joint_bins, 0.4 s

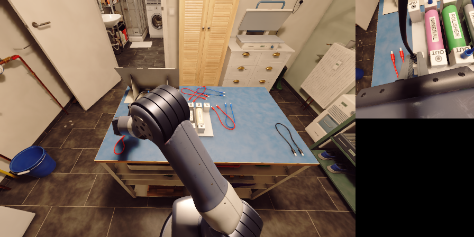R joints -51 47 81 115 -32 94, 529 411 107, 71 11 -69, 15 -99 0, 12. Torso joints 517. Base. Camera 20 156 691, 68 1 -74, 2 -100 0

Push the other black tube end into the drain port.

128 129 128 126 129 130 1 128 128 128 128
